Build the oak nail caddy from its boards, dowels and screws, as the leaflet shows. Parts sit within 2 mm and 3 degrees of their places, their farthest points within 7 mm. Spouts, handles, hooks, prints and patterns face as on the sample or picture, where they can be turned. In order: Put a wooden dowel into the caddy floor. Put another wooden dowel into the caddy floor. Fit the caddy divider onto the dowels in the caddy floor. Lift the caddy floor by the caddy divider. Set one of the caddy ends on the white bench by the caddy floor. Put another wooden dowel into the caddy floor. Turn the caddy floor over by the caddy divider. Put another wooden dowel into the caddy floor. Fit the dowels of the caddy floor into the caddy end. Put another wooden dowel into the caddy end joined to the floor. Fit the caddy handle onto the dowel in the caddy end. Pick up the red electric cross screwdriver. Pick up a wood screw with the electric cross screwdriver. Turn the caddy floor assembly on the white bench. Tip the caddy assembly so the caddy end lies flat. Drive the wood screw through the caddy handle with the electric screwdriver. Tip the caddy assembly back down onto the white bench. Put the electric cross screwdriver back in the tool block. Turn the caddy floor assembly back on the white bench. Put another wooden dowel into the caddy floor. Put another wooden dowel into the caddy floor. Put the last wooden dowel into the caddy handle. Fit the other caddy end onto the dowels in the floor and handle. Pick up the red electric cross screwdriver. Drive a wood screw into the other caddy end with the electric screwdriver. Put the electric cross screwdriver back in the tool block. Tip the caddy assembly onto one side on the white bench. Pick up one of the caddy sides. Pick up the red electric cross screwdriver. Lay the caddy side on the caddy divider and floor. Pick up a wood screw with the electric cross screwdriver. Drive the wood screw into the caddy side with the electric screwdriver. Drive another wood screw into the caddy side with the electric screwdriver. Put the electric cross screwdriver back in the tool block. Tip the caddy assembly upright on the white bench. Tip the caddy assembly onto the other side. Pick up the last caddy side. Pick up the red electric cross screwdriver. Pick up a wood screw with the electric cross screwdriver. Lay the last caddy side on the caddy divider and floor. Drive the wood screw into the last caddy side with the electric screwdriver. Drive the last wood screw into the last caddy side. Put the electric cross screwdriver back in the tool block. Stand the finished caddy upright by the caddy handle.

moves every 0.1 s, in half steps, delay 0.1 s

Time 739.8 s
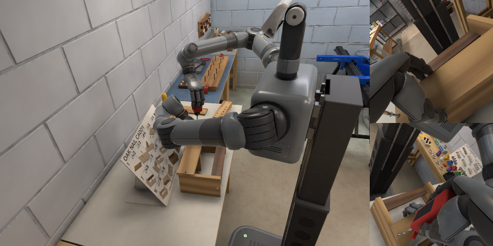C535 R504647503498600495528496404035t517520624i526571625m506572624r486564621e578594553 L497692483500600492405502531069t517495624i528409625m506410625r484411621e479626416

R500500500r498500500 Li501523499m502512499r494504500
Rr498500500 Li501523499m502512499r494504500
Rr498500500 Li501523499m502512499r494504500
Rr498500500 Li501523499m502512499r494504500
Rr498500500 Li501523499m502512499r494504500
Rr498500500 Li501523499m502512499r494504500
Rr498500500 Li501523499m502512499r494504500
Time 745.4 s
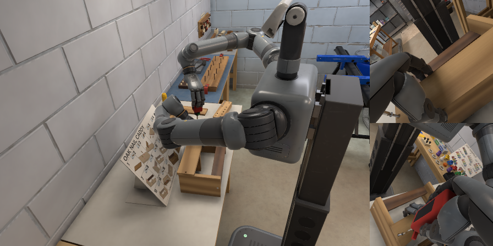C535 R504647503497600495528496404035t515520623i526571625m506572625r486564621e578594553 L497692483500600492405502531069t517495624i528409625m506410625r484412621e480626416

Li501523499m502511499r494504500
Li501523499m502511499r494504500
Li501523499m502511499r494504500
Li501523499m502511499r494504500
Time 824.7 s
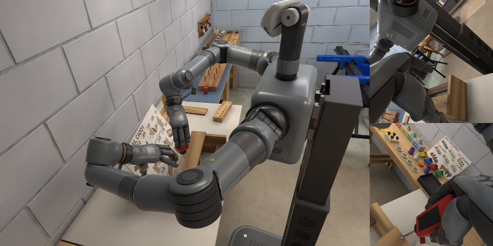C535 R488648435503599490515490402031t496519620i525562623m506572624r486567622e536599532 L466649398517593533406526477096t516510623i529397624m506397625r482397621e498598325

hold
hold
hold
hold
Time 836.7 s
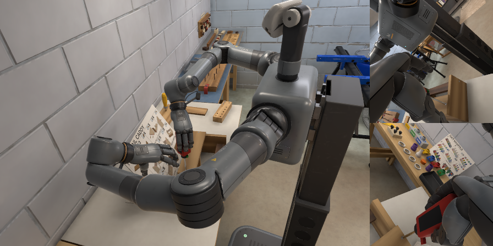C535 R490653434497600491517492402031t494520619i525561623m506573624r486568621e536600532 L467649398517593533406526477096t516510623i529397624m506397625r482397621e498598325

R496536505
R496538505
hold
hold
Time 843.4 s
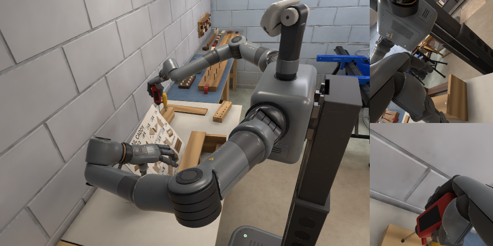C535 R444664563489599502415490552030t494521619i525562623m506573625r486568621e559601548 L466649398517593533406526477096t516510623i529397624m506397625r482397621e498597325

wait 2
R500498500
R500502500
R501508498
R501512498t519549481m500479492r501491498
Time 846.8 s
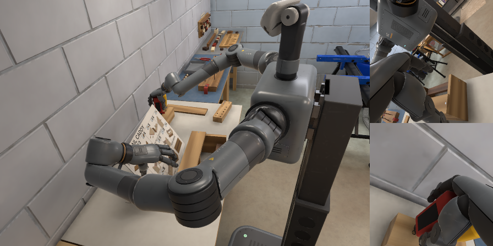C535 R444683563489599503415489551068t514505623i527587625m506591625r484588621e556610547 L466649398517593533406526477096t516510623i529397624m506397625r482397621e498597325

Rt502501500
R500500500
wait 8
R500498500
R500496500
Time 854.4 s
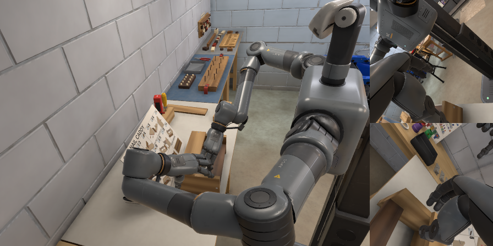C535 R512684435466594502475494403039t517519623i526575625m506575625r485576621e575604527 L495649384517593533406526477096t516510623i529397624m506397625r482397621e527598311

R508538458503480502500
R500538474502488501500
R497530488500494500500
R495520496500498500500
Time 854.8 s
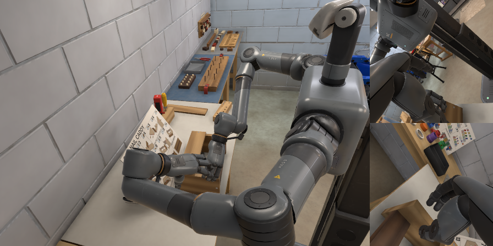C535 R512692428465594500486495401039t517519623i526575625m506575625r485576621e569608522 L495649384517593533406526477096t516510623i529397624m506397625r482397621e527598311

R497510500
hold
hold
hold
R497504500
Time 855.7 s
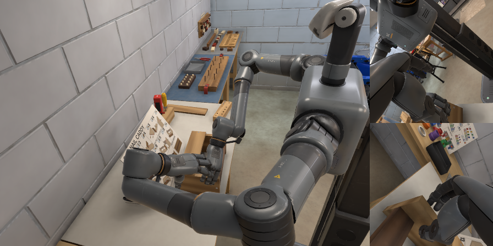C535 R510696429465594500486495401039t517519623i526575625m506575625r485576621e569611521 L495649384517593533406526477096t516510623i529397624m506397625r482397621e527598311

R493522499
R496514502
R499506502
R500502500
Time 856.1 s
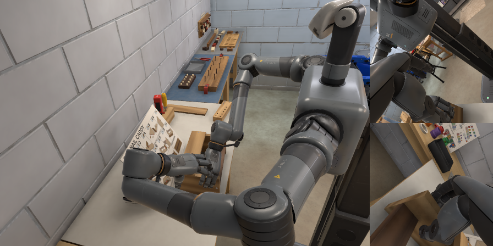C535 R509700429465594500486495401039t517519623i526575625m506575625r485576621e568614520 L495649384517593533406526477096t516510623i529397624m506397625r482397621e527598311

hold
R500500500
hold
Rt500502500i500498500m500497499r500496500
Rt500504500i500496500m500494499r501494500
Ri500496500m500495500
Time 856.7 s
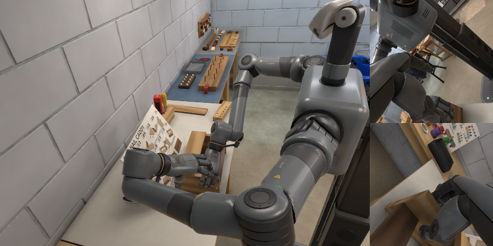C535 R509700429465594500486495401038t517520623i526574624m506574624r485574621e568614520 L495649384517593533406526477096t516510623i529397624m506397625r482397621e527598311

Rt500504500i500496500m500496500r501494500
Ri500496500m500496500r501494500
Rt500503500i500496500m500495500r501494500
Rt500503500i500496500r501494500
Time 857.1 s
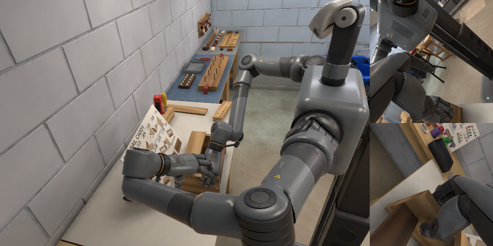C535 R509700429465594500486495401028t517524623i525569625m506568624r486566621e568614520 L495649384517593533406526477096t516510623i529397624m506397625r482397621e527598311

Rt500503500i500496500m500496500r501494500
Rt500503500i500496500m500495500r501494500
Rt500504500i500496500r501494499
Ri500496500m500495500r501494499
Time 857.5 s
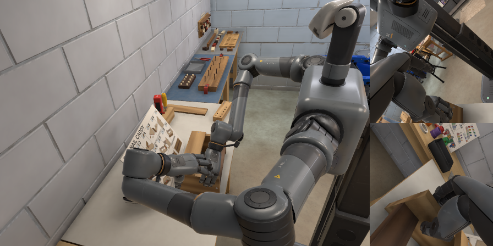C535 R509700429465594500486495401021t517527623i525564625m506563624r486560622e568614520 L495649384517593533406526477096t516510623i529397624m506397625r482397621e527598311

Rt499504500i500495500m500495500r500499499
Rt499504500i500495500m500495500
Rt500499500i500495500m500501500
Rt502518494i499490496m500495497r500497499
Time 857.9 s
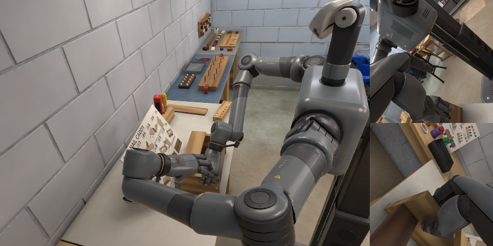C535 R509700428465594500486495401013t517530624i525560625m506559625r486558621e568614520 L495649384517593533406526477096t516510623i529397624m506397625r482397621e527598311

Rt505537483i498480490m500489494r500495498
Rt508548471i498472485m500484492r501493497
hold
Rt508547472i498472485m500484492
Rt508546472
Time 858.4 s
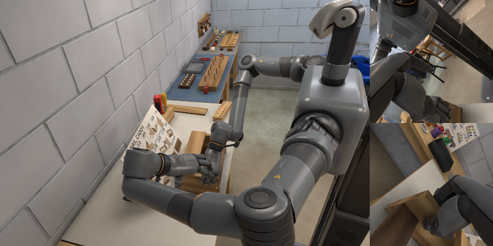C535 R509700429465594500486495401009t517533623i525559624m506558624r487557620e568614520 L495649384517593533406526477096t516510623i529397624m506397625r482397621e527598311

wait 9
R500498500
R501496498
R500488497496500502500
R498476493490500503500
R499464489486500504500
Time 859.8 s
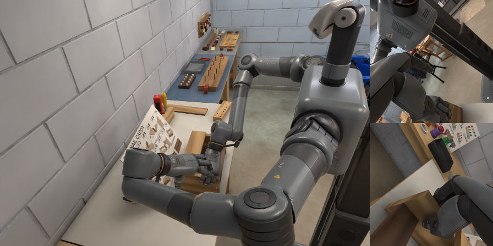C535 R508700429465594500486494401009t517533623i525559624m506558624r487557620e568614520 L495649384517593533406526477096t516510623i529397624m506397625r482397621e527598311

R500454484483500505500
R501444483481500505500
R499438479478500505500
R496434479475500506500
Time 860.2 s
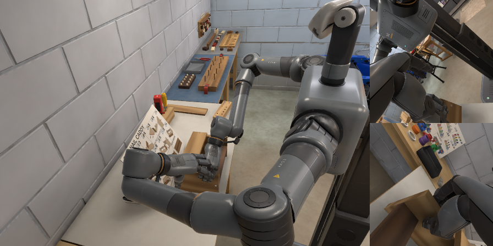C535 R508691426463592489486482403009t517533623i525559624m506558624r487557620e572615523 L495649384517593533406526477096t516510623i529397624m506397625r482397621e527598311

R496430476471500508500
R496426476467500510500
R497426478465498508500
R498428483464498510500
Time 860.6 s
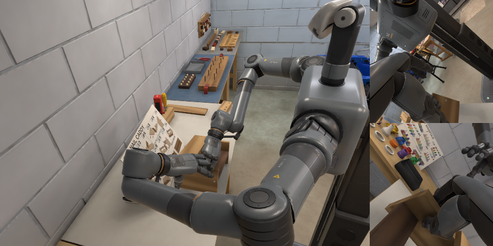C535 R506677420458586470487462409009t518533623i525559624m506557624r487556620e577618527 L495649384517593533406526477096t516510623i529397624m506397625r482397621e527598311

R500432487464500510500
R501438493464500510500i498470484
R501444498464498510500
R504450511463498509500
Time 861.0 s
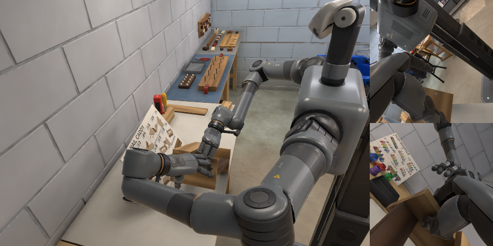C535 R506660417452570447491436424009t518533623i525559625m506557624r487555620e586628529 L495649384517593533406526477096t516510623i529397624m506397625r482397621e527598311

R507456526463500509500
R512464546464500510500
R517472559464498510500
R518480570465498508500
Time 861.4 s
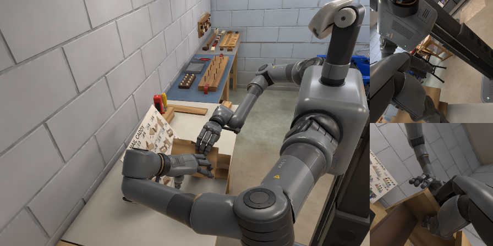C535 R507651424448550431496417444009t518533623i525559625m506557624r487555620e596633532 L495649384517593534406526477096t516510623i529397624m506397625r482397621e527598311

R519486576468498508500
R521494580468500508500
R518500583467500507500t505545473i497469483
R516508584468500505500
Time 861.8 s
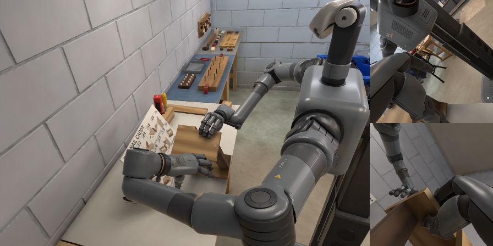C535 R511647438446531422502407462009t518534622i525560625m506558624r487556620e604632534 L495649384517593534406526477096t516510623i529397624m506397625r482397621e527597311

R512516581471500505500
R509520573475500503500
R504524562479500501500t506542475i497467482m500482491
R500526548483500502500e501510496
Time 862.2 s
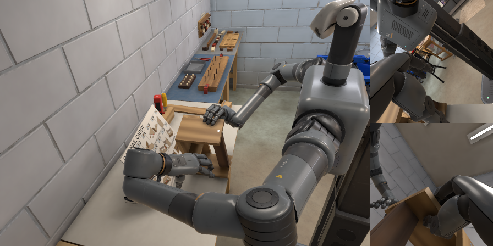C535 R516645455445510417507402484008t518535622i525562625m506560625r486558620e611634535 L496649384517593534406526477096t516510623i529397624m506397625r482397621e527598311

R496528538487500500500t507543472i497468483m500482491r501493498
R495530532488500499500
R495530529490500497500
R495528526492500497500
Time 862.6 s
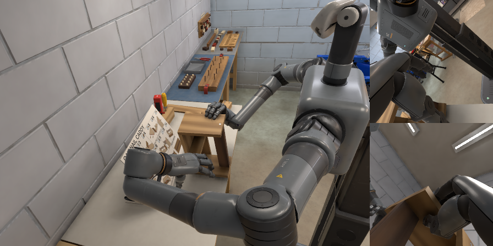C535 R519647465446496416512401497008t518537621i525563626m506561625r486560621e612636534 L496649384517593533406526477096t516510623i529397624m506397625r482397621e527597311

R494528521494500495500
R492526514497500495500
R488526509498500496500
hold
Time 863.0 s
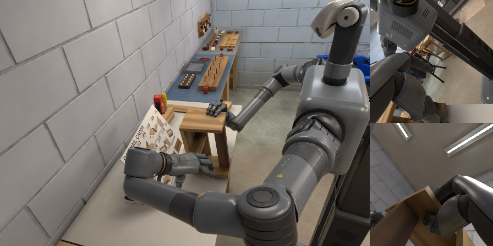C535 R520647469446491416513401503008t518538621i525564626m506561625r486560622e612637533 L496649384517593533406526477096t516510623i529397624m506397625r482397621e527597311

hold
hold
R488522499
R493520499502500494500
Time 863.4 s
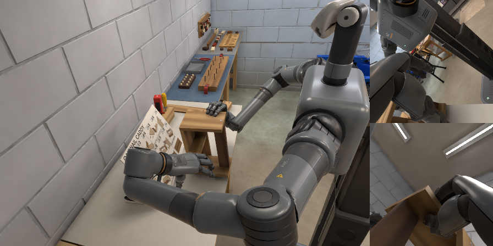C535 R520648470446489416514401504008t518538621i525564626m506562625r486560622e612637533 L496649384517593533406526477096t516510623i529397624m506397625r482397621e527597311

R499518502501500498500
R503516505499500502500
R509514507498500503500
R513512506496500505500
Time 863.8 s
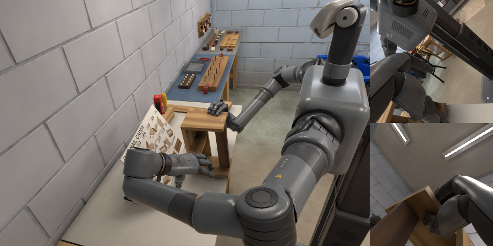C535 R522648471446486417517402506008t518537621i525563626m506561625r486559622e614638533 L495649384517593533406526477096t516510623i529397624m506397625r482397621e527598311

R517512508497500508500
R517514508497500508500
R515512507498500506500
R515512504496498505500
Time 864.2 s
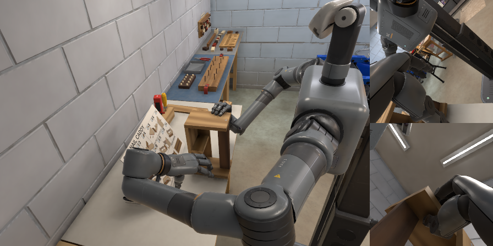C535 R526650474447480418523403508008t518536621i525563625m506560625r486558621e615640532 L495649384517593533406526477096t516510623i529397624m506397625r482397621e527597311

R510510503498498503500
R504506501t506542473i497468484m500483491
hold
R498504499500500500500
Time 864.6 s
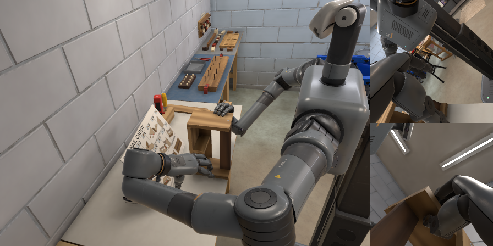C535 R528651474448479417524404510008t518536621i525563625m506560625r486558621e616640532 L495649384517593533406526477096t516510623i529397624m506397625r482397621e527597311

hold
hold
R497502500t506542475i497469485m500483492 Lt500497501i500501501r500501500
R497504500t502522491i499484495m500492497r500496499 L502502504502498497500t500492501i499508501m500506500r501507500
R497502500t500499500i500500501m500499500r500501500 L503502510507496495500t500487501i499513501m500512500r501512500
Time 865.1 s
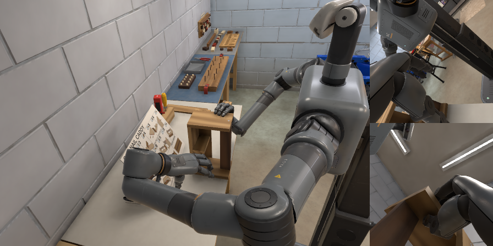C535 R528651474448478418525404510009t518536621i525563625m506560625r486559621e616640532 L495649384517593534406526477095t517509623i529397624m506397625r482398621e527598311

R500500500i500501500m500501500 L508502519510492490500t500488500m500512500r501512500
R500498500500500500500t500499499i500501499m500502499r500502500 L512502527514488486500t500491499i500504498m500512500r501512500
Rt500499499i500502499m500502499r500502500 L515504532518484484500t500491499i500504498m500512500r501512500
R502498501t500498500i500503500m500503500r500504500 L519506538522482482500t500488500i499508499m500512500r501512500
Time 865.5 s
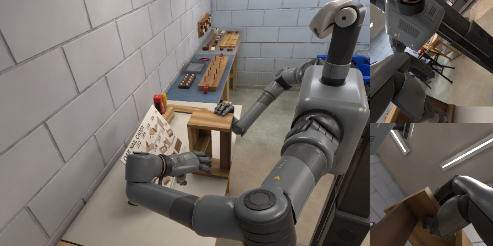C535 R528651474448478418525404510014t519533622i525564625m506562625r486560622e616640532 L498649389522587543411536473067t517494624i528410625m506412625r484413621e527599310

R508500509t499491501i501508500m500508500r499510499 L521506537523480480500t500488500i499511500m500511500r501506500
R512504520t498484502i501511500m500512500r499511499e505490507 L523504539523480480500t500496500i499512500m500505500r500505500
R520508533500502500500t498487501i501508499r499511500e511486509 L522504540523482480500t500498500i500505500m500504500r500504500
R527506547500504500500t499493501 L522506540523482480500t500502500i500501500m500501500
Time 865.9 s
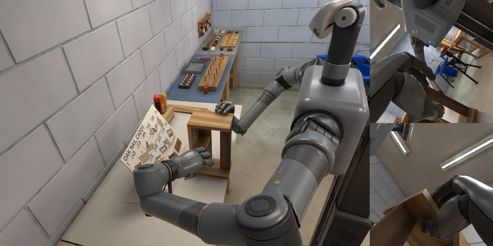C535 R530652477448478418525404510034t517522623i526574625m506572625r485570621e617638533 L502650398527575561422554469045t517484623i526423625m506423625r485422621e529602309

R528498561500508500500i500500499 L522506540523482480500t501492499i500503499m500504499
R528486571500514500500r500501500 L522506540523482480500t500499500i500502500m500501500
R525474578500524500500t500501500 L523506539523480480500t500494500i500504500m500502500
R520462585499532502500 L523506539523480480500t501484497i499510499m500504499
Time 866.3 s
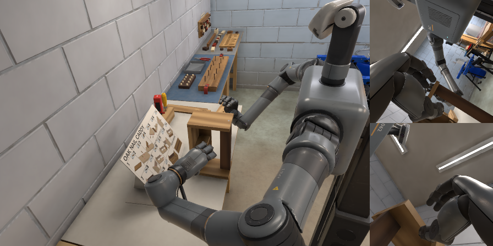C535 R536650491440479423525404507041t517518624i526575624m506575625r485575621e626631536 L507651408528558576436571470039t517481623i526425624m506426624r485425621e530607308

R517456585499534502500e544440512 L522506540523482480500t500501500i500500501m500499500
R514454585500534500500e542440508 L523506541523482480500i500497500
R513452587500536500500e540442504 L523506541522480479500
R514454585500536500500 L523506539522480479500
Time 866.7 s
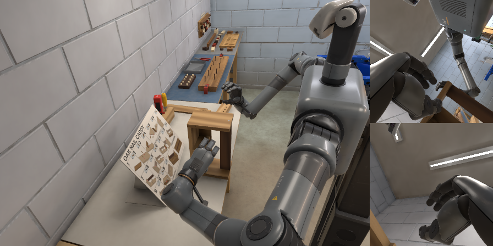C535 R538642509425478438527404501040t517518623i526575624m506575625r485575621e634622537 L511651416525542587450583475034t517478623i526427625m506426624r485425621e531613308

R513456577499532502500 L525506540523482480500
R510464564499526502500 L523506541523482480500
R507476546499520502500 L523506541523482480500
R503486528500512500500 L523506541523482480500e520564510
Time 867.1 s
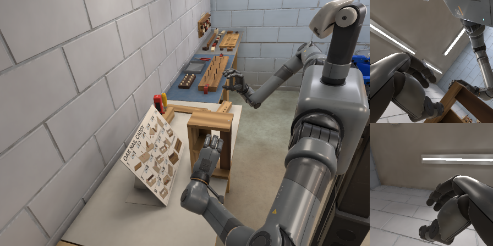C535 R541631527411478459526404495040t517518623i526575624m506575625r485575621e641610537 L517652427516520597469594486040t517482623i526425624m506425624r485425621e536630309

R501494511 L523506541520480480500
L524506544520480481500
L522504546519484482500
L521502547518486484500
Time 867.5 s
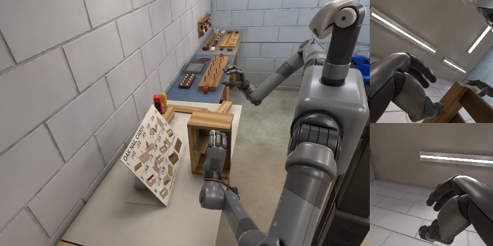C535 R541630530410478462526404494040t517518623i526575624m506575625r485575621e642609537 L521653435505504600483599497040t517482623i526425624m506425624r485425621e540641312

R500500500 L513502548514490488500
L507502546508494493500
L504498534502496497500
L500498520
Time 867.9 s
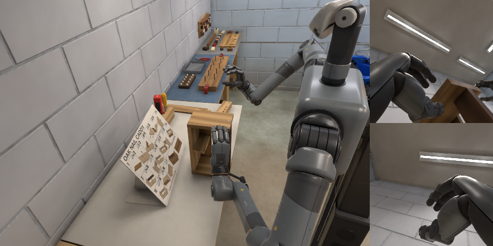C535 R541630530410478462526404494040t517518623i526575624m506575625r485575621e642609537 L524653447497493600493599507040t517482623i526425624m506425624r485425621e544656321

L499498507
hold
hold
hold
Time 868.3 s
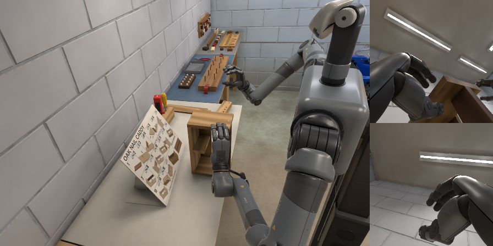C535 R541630530410478462526404494040t517518623i526575624m506575625r485575621e642609537 L524653448496493600493599507040t517482623i526425624m506425624r485425621e544656322

L499500504
L498500509
L498500516
L497498523
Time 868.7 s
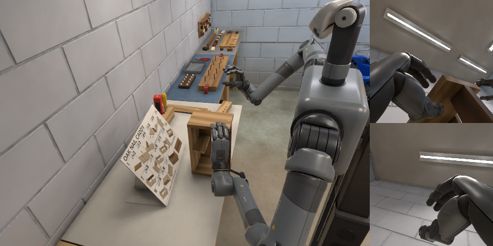C535 R541630530410478462526404494040t517518623i526575624m506575625r485575621e642609537 L524653450496493600493600507040t517482623i526425624m506425624r485425621e544657322

L499496527
L499496527
L498498522
L499498514
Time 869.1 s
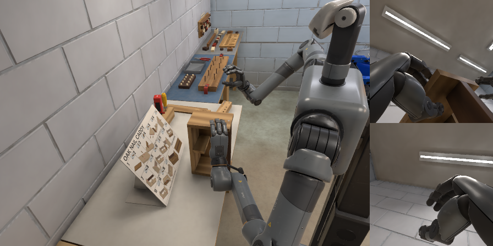C535 R541630530410478462526404494040t517518623i526575624m506575625r485575621e642609537 L523652455496493600493599507040t517482623i526425624m506425624r485425621e543660327

L499500507
L499500504
hold
hold
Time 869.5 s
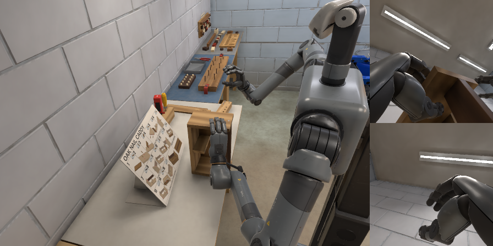C535 R541630530410478462526404494040t517518623i526575624m506575625r485575621e642609537 L523652457496493600493599507040t517482623i526425624m506425624r485425621e542661329

hold
Lt500495500i500504500m500505500r500505500
hold
Li500504500m500505500r500505500
Lt500496500i500504500m500505500r500505500
Lt500497500i500504500m500505500r500505500
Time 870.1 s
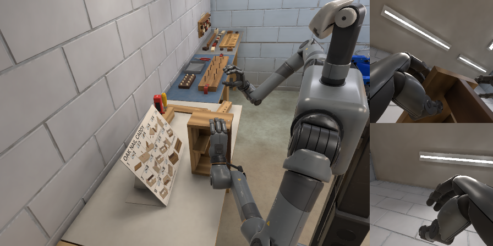C535 R541630530410478462526404494040t517518623i526575624m506575625r485575621e642609537 L523652457496493600493600507032t517477623i526429624m506430624r485430621e542661329

Lt500497500i500504500m500505500r500505500
Lt500497500i500504500m500505500r500505500
Lt500496500i500504500m500505500r500505500
Li500504500m500505500r500505500
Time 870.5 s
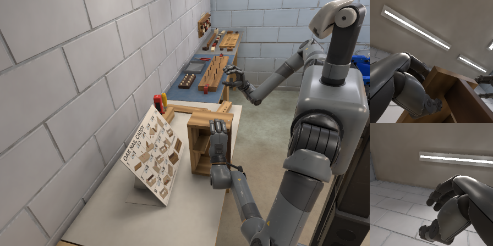C535 R541630530410478462526404494040t517518623i526575624m506575625r485575621e642609537 L523652457496493600493600507022t517474623i525434624m506436625r486436621e542661329

Lt500496500i500504500m500505500r500505500
Lt500496500i500504500m500500499r500505500
Lt500496500i500504500m500499499r500500499
L500502500500500500500t500496500i500499500m500499500r500499500
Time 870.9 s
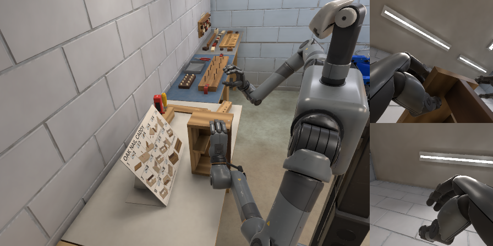C535 R541630530410478462526404494040t517518623i526575624m506575625r485575621e642609537 L523652457496493600493599507014t517469623i525438625m506439625r486441621e542661329

Lt501492498i500505499m500503500r500502499
Lt503473489i499516494m500509497r500504499
Lt506458476i498527487m500515493r501508497
Lt507455471i498529485m500516492r501509497
Lt508455471i498530485m500517492
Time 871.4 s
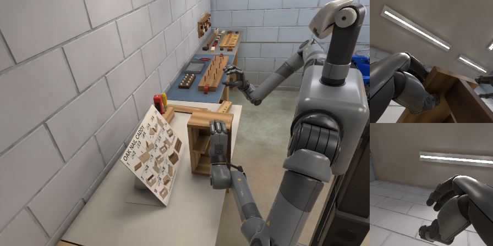C535 R541630530410478462526404494040t517518623i526575624m506575625r485575621e642609537 L523652457496493600493599507009t517465623i525439624m506440624r486441621e542661329

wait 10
L500498500
L500498503
L504496508497500500500
L506492518493500502500
L509490527489500504500
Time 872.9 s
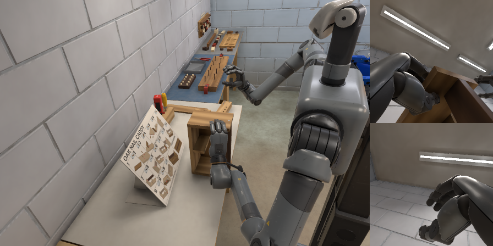C535 R541630530410478462526404494040t517518623i526575624m506575625r485575621e642609537 L523652458496494600492600506009t517465623i525439624m506440624r486441621e542661329

L511486537486500504500
L514486544483500505500
L516486551481502505500
L518484558478502505500
